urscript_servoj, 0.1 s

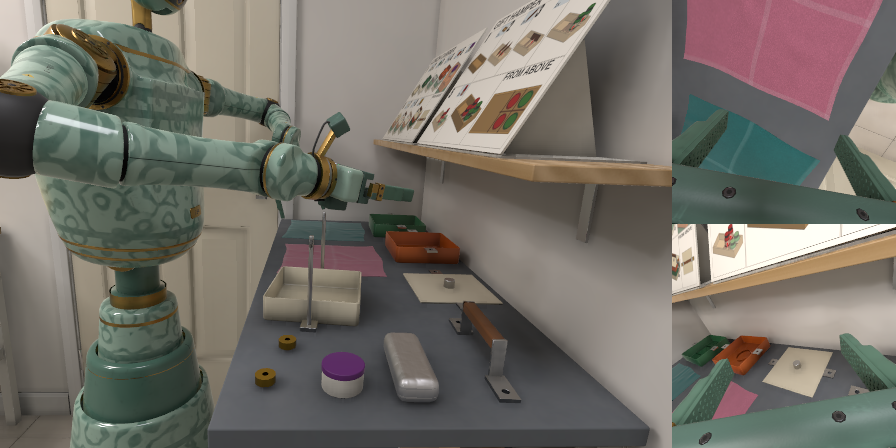R joints 51 66 -63 110 73 -3 4, 556 -217 245, 75 65 -16, 64 -76 -9, 110. L joints 87 64 -106 134 83 -88 24, 364 258 106, 24 3 -97, -95 -20 -24, 110. Torso joints 395. Base. Camera 511 -920 335, -4 97 -22, 100 5 4
servoj([0.8944, 1.1531, -1.0976, 1.9147, 1.2701, -0.0444, 0.0637]) # right
rq_move(0) # right
servoj([1.5156, 1.1195, -1.8513, 2.3469, 1.4429, -1.5388, 0.4197]) # left
rq_move(0) # left
set_torso([0.395])
set_base([0.000, 0.000, 0.0000])

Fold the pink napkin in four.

servoj([1.0490, 1.1038, -1.2029, 1.9699, 1.3636, -0.3388, 0.0708]) # right
servoj([1.5154, 1.1202, -1.8511, 2.3468, 1.4426, -1.5374, 0.4182]) # left
set_base([0.000, 0.000, 0.0002])
